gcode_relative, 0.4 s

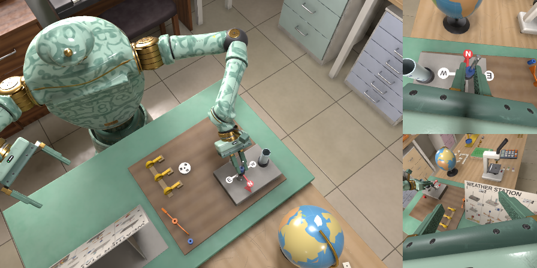R 567 -115 437, 57 58 -57, 71 -70 0, 110. L 607 403 138, 72 7 -69, 9 -100 -1, 17. Camera 952 169 1201, -44 13 -89, 35 94 -4

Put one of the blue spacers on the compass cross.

T1 G91 G1 X0.0 Y0.1 Z0.0
T2 G91 G1 X-0.5 Y0.4 Z-6.6 A0.0 B0.0 C0.0 S8.3
